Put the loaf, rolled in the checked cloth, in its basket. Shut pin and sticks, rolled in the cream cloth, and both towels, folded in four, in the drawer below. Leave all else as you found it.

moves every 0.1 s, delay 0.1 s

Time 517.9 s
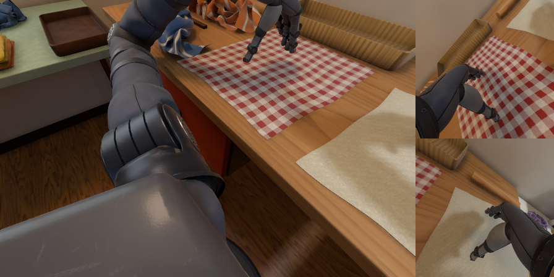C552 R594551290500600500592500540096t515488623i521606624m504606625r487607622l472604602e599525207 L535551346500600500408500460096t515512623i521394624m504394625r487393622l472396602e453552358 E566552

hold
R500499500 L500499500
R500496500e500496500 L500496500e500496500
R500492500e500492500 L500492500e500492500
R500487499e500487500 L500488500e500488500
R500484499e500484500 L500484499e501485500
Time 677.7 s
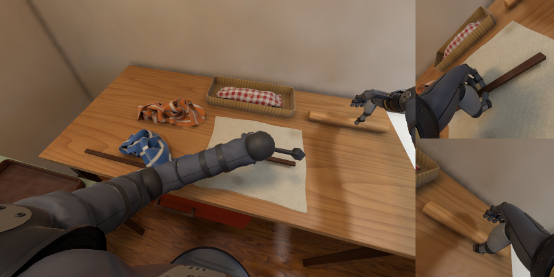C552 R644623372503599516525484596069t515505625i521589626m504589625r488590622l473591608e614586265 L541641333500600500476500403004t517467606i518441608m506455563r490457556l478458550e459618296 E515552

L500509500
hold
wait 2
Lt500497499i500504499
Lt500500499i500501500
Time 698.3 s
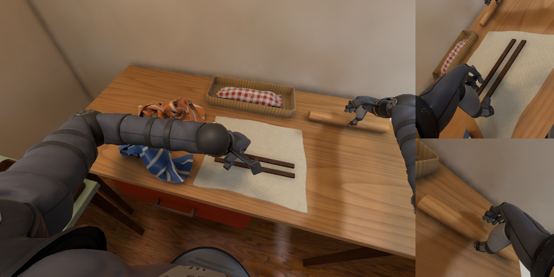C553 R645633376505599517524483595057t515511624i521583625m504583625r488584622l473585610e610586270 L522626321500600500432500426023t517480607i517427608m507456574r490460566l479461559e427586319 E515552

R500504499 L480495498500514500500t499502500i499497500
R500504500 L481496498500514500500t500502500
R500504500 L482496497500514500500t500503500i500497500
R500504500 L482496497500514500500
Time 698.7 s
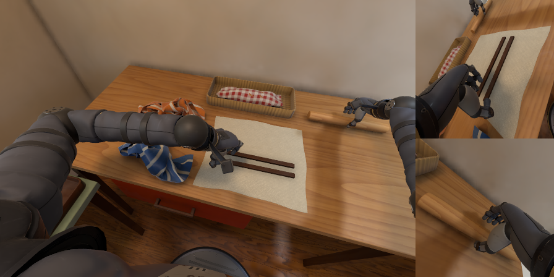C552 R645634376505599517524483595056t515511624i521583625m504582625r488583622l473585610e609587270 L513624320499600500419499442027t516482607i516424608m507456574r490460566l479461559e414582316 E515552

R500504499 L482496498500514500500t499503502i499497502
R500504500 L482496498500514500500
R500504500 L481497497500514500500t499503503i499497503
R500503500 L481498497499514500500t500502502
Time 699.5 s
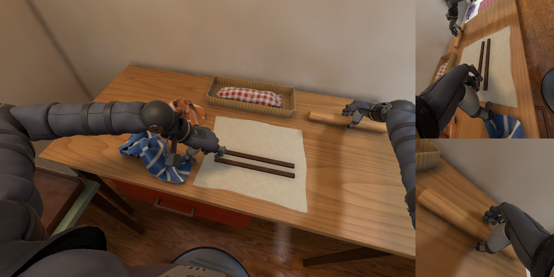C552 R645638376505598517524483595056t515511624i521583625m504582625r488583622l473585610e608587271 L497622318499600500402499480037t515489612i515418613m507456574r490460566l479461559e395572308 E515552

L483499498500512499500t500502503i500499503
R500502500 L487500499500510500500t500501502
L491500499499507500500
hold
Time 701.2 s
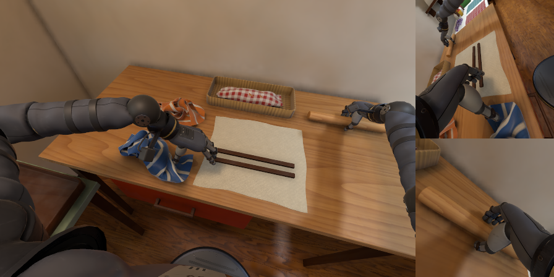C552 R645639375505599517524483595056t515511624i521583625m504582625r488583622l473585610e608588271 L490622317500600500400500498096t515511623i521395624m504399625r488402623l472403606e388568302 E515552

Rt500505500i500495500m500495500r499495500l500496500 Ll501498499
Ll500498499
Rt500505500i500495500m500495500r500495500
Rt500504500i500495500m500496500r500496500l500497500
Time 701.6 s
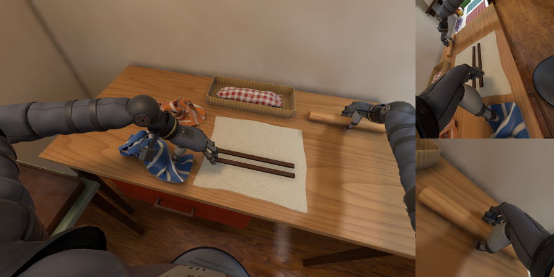C552 R645639375505598517524483595049t515514624i521579625m504578625r487579622l473582610e608588271 L490621317500600500400500498096t515512623i521394624m504394625r488393622l472397603e388568302 E515552

Rt500501500i500499500m500499500l500496500
Rt500510499i500495499m500497499r500498500
Rt500501500i500498500m500499500
Rt500511498i500493499m500496499
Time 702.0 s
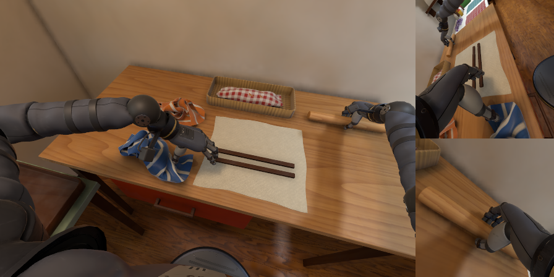C552 R645639375505598517524483595041t515519624i521575625m504575625r487576622l473578610e608588271 L490621317500600500400500498096t515512623i521394624m504394625r488393622l472396602e388568302 E515552

Rt501518496i500489498m500493499r500492500l500492500
Rt502529491i499484496m500491498
Ri499484496
Rt503528491i499483496m500491498r501495498l500497500
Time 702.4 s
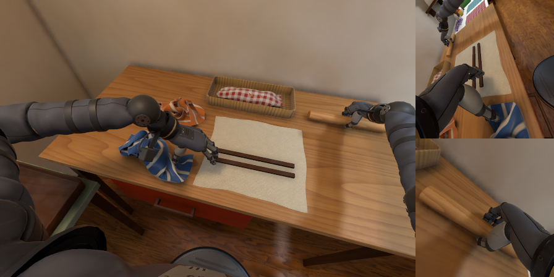C553 R645639375505599517524483595032t515524624i521571625m504571625r487572622l472571610e608588271 L490621317500600500400500498096t515512623i521394624m504394625r488393622l472396602e388568302 E515552

Rr501494498
Rt502528491
Rr500496499
hold
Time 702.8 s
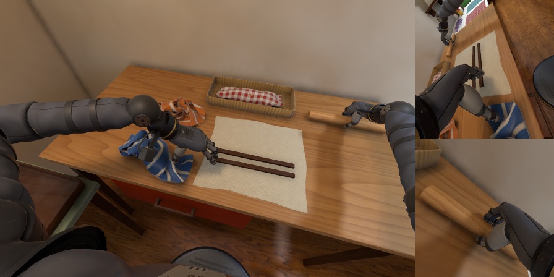C552 R645639375505599517524483595031t516524624i520570625m504570625r488570622l472568610e608588271 L490621317500600500400500498096t515512623i521394624m504394625r488393622l472396602e388568302 E515552

hold
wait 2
R500494498
R499489496
R497485492
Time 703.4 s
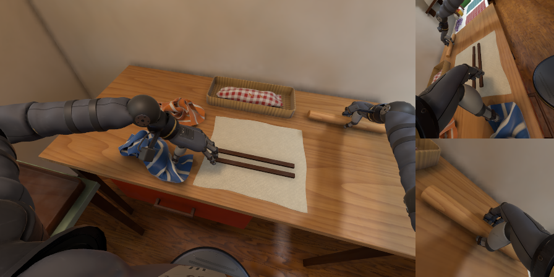C553 R645638375505599516524483595031t516524624i520571625m504570625r487570622l472568610e608588270 L490622317500600500400500498096t515512623i521394624m504394625r488393622l472396602e388568302 E515552

R495485488
R491488483500500501500e516507475
R486492480
R481495477499500501500
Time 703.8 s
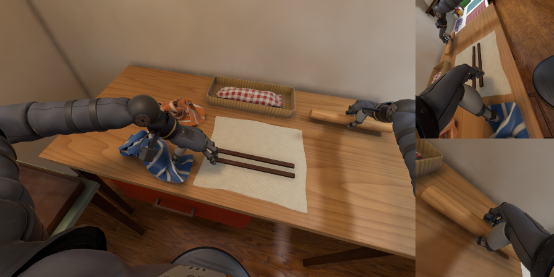C553 R643633370505598517525483595031t516524624i520571625m504570625r487570622l472568610e614590263 L490621317500600500400500498096t515512623i521394624m504394625r488393622l472396602e388568302 E515552

R477496476
R475496477499500500500
R474497478498500501500t500529490
R475497480
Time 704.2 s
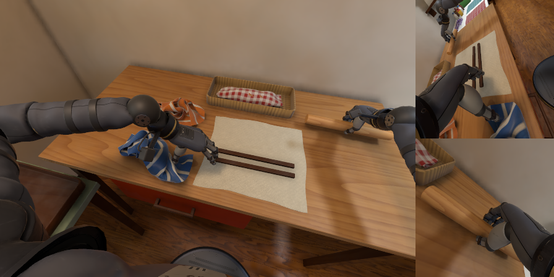C553 R634632361504599516525484596031t516524624i520571625m504570625r487570622l472568610e619595250 L490621317500600500400500498096t515512623i521394624m504394625r488393622l472396602e388568302 E515552

R476498482
R475499485499500500500
R475499487
R475499488
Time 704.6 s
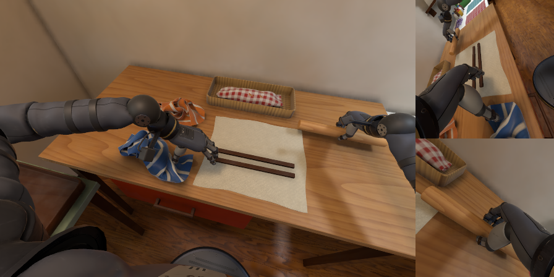C552 R623631353504599514525485596031t515524624i520571625m504570625r487570622l472568610e620597243 L490621317500600500400500498096t515512623i521394624m504394625r488393622l472396602e388568302 E515552

R475499488499499501500
R473499489
R473499490499500500500
R471499491499500500500
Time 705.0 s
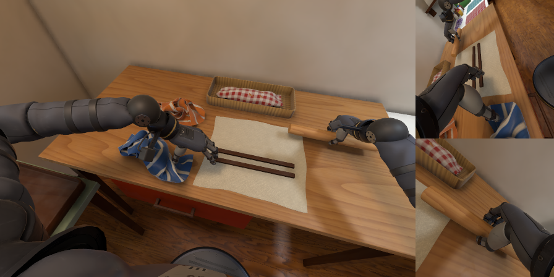C553 R612631348503599513525487596031t515524624i520571625m504570625r487570622l472568610e620600240 L490621317500600500400500498096t515512623i521394624m504394625r488393622l472396602e388568302 E515552

R471499492e497504501
R471499493e496504502
R471499493499500501500e494505503
R470499493
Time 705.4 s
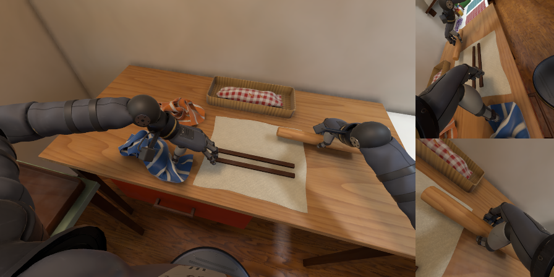C553 R600631344503599512525487596031t515524624i520571625m504570625r487570622l472568610e619602240 L490621317500600500400500498096t515512623i521394624m504394625r488393622l472396602e388568302 E515552

R469499493499500500500
R469499493499500500500
R469499493
R470499493499500500500
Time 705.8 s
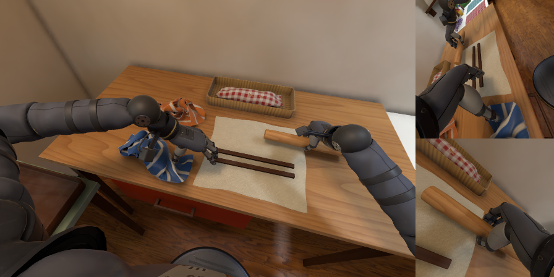C553 R587632341503599511525489596031t515524624i520571625m504570625r487570622l472568610e615606242 L490622317500600500400500498096t515512623i521394624m504394625r488393622l472396602e388569302 E515552

R469499494
R469499494
R470499493499500500500
R470499492
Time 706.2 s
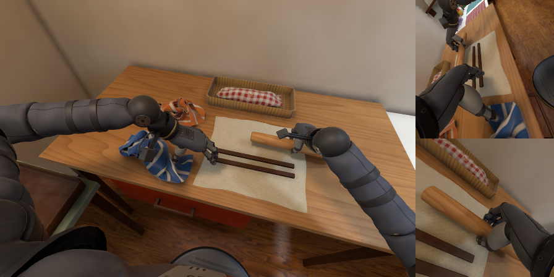C553 R574632339503599510525489596031t515524624i520571625m504570625r487570622l472568610e609609245 L490622317500600500400500498096t515512623i521394624m504394625r488393622l472396602e388569302 E515552

R470499492
R470499492499500501500
R471499491t499528490i501483495r500497500e488506509
R470499490e487506509
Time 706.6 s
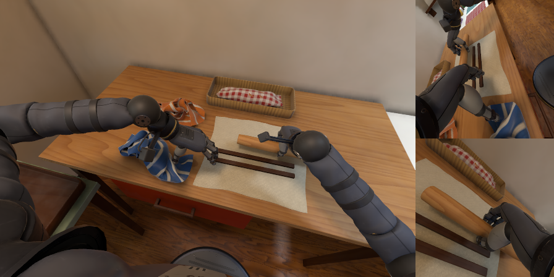C553 R562632336502600509525491596031t515524624i520571625m504570625r487570622l472568610e603613249 L490622317500600500400500498096t515512623i521394624m504394625r488393622l472396602e388569302 E515552

R468500489499499500500e484507509
R466500488e481508509
R467501488499500500500t501528491i499485496m501491497r501495499l500498499e480508508
R474502490e484507506
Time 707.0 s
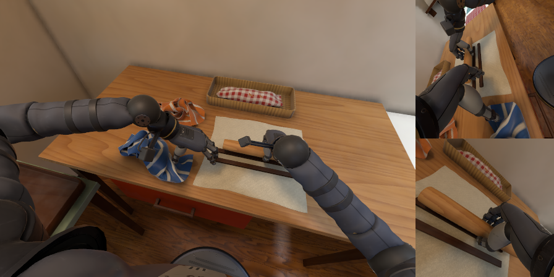C553 R548632331502600508525492597031t514524624i522570625m504571625r487571622l472568610e597616252 L490621317500600500400500498096t515512623i521394624m504394625r488393622l472396602e388568302 E515552

R482503493499500501500
R491506496
R498508498
R501506499
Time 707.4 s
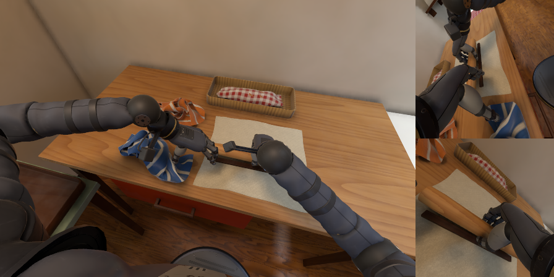C553 R540633328501600507525493597032t514524624i521570625m505570625r488571622l472567609e592618254 L490621317500600500400500498096t515512623i521394624m504394625r488393622l472396602e389568302 E515552

Rt502529490
hold
hold
hold
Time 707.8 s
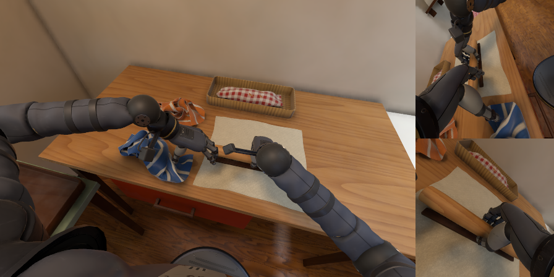C553 R540635328501600507525493597031t515524624i521570625m505570625r488571622l472567609e592619253 L490621317500600500400500498096t515512623i521394624m504394625r488393622l472396602e388568302 E515552

R500499500
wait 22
Rt503529491i499484496r500495498l501500500
hold
hold
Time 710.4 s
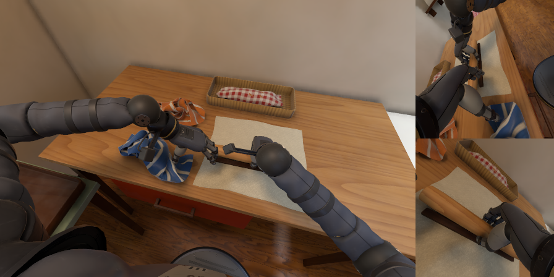C553 R540635328501600507525493597031t515524624i521570625m505570625r488571622l473567609e592619253 L490621317500600500400500498096t515512623i521394624m504394625r488393622l472396602e388568302 E515552

hold
R500500500t500528490m500491497r500497499
R500501500
R500501500
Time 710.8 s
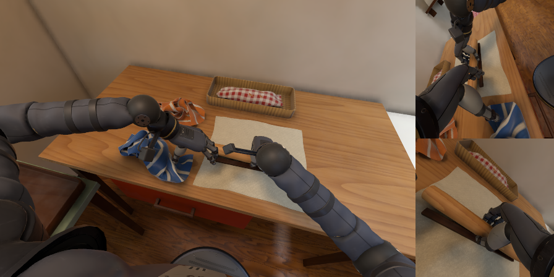C553 R540635328501600507525493597031t517524624i521571625m504570625r487570621l473567609e592619253 L490621317500600500400500498096t515512623i521394624m504394625r488393622l472396602e388568302 E515552

R500501500
R500502500
R500502499
R500501499
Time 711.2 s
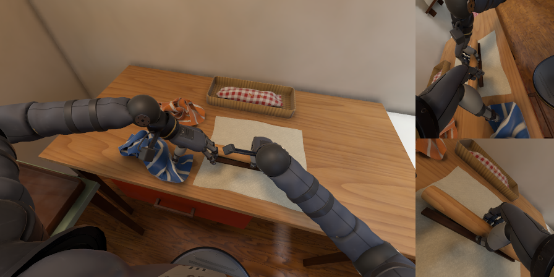C553 R540636328501600507525493597031t516524624i521571625m504570625r487570621l473567609e592619252 L490621317500600500400500498096t515512623i521394624m504394625r488393622l472396602e388568302 E515552

R500502499
hold
R500499500
hold
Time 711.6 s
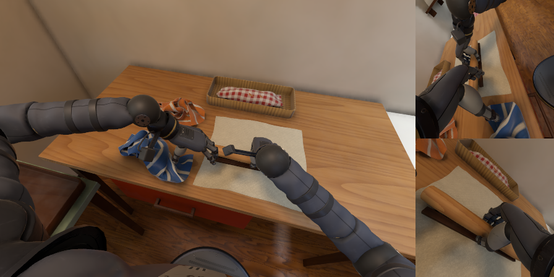C552 R540637328501600507525493597031t516524624i521570625m504570625r487570621l473567609e592619252 L490621317500600500400500498096t515512623i521394624m504394625r488393622l472396602e389568303 E515552

hold
hold
hold
hold
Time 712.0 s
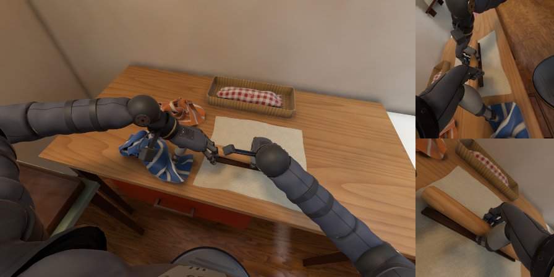C553 R540636328501600507525493597031t516524624i521570625m504570625r487570621l473567609e592619252 L490621317500600500400500498096t515512623i521394624m504394625r488393622l472396602e388568302 E515552

hold
R500500500t499523493i500486496m500493497r500498500
Rt500509498i500495499m500497499r500499500
Rt500499500i500501500m500501500r500501500l500501500
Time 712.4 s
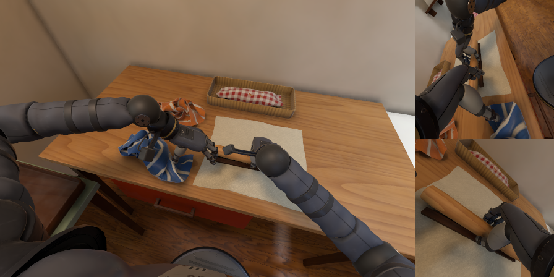C553 R540637328501600507525493597031t516524624i521570625m504570625r487571621l473567609e592619252 L490621317500600500400500498096t515512623i521394624m504394625r488393622l472396602e388568302 E515552

Rt500498500i500502500m500502500r500502500l500502500
Rt500498500i500503500m500503500r500503500l500504500
Rt500498500i500503500m500503500r500503500l500504500
Rt500496500i500504500m500504500r500504500l500505500
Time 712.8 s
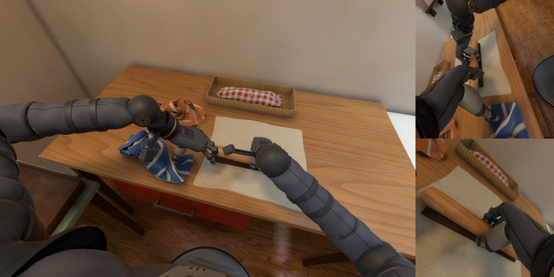C552 R540637328501600507525493597037t516520624i521573625m504572625r487573622l473569609e592619252 L490621317500600500400500498096t515512623i521394624m504394625r488393622l472396602e388568302 E515552

Rt500493500i500505500m500505500r500506500l500509500
R500499499t500495500i500504500m500504500
Rl499506500
Rt499500500l499503500
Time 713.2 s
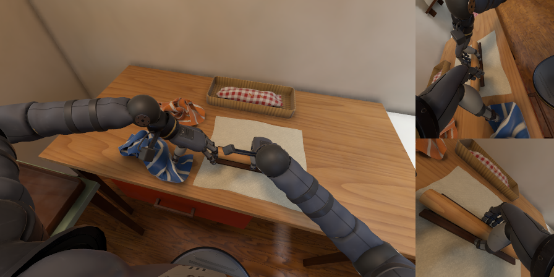C552 R540636328501600507525493597048t516515624i521578625m504578625r487579622l473579609e592619252 L490621317500600500400500498096t515512623i521394624m504394625r488393622l472396602e388568302 E515552

Rm500501500
hold
hold
R500496500 Lt500499501i500501501m500501501r500502500l500501500
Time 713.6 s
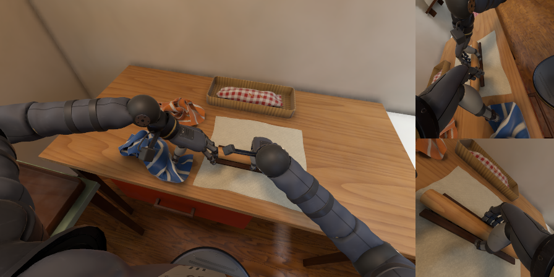C552 R540636328501600507525493597049t515514624i521579625m504579625r487579622l473581609e592619252 L490621317500600500400500498096t515512623i521394624m504394625r488393622l472396602e388568302 E515552

R500491500 L500500499500501500500t500495501i500505501m500505500r500504500l500503502
R501485500499498500500 L500501498500502500500t500491502i500506502m500502500r500505500l500503502
R501481500 L501502497500502500500t500488502i500506501m500502500r500506500l500505503
R502482499499497500500 L501502497500502500500t500496500i500500499m500505500l500502501
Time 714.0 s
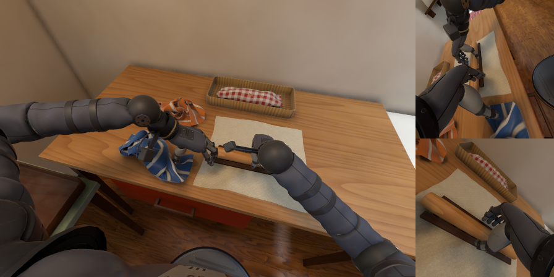C552 R540632328501600506523494597049t515514624i521579625m504579625r487579622l473581609e592618254 L490622317500600500400500500091t515505624i521402626m504397625r488398622l472399604e389569303 E515552

R502486498499495500500 L501502497500502500500t500498500i500498499r500504500l500504502
R504489496499491499500 L501502497500502500500m500505500r500504500
R506492494499487500500 L501502497500502500500t500498500i501500498m500505500r500504500l500503501
R509494492498486500500 L501502497500502500500i501493498m500501500r500501500l501500500
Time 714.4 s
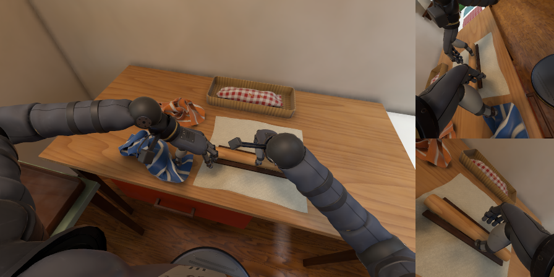C552 R541626327501600505514495599049t515514624i521579625m504579625r487579622l473581609e594616255 L490623316500600500400500503083t515501625i520405627m504403625r488404622l472404607e389569303 E515552

R512495489498486500500 L501502497t500492500i500497499m500501500r500501500
R514495487499485500500 L501503498500501500500t500498500i500501499m500504500r500503500l500502501
R516495485499485500500 L501503498500502500500t500498500i500509500m500505500r500504500
R517496485499486500500 L501503498i500504500m500501500r500502500
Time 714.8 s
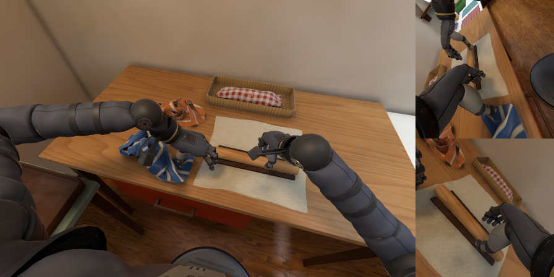C552 R547624322501600503492497600049t515514624i521579625m504579625r487580622l473581609e603612250 L491624315500600500400500505076t515496625i521404626m504407625r488407622l472405607e389570303 E515552

R517497485499486500500 L502503497500502500500t500494500i500498500m500501500r500502500l500502501
R517498484499485500500 L502503497t500498500i500501500m500503500r500503500l500503501
R517498483498485500500 L501502498500501500500t500498499m500505500r500504500l500504501
R515498484498486500500 L501502498500501500500t500501500i500498500m500501500r500502500l500501500
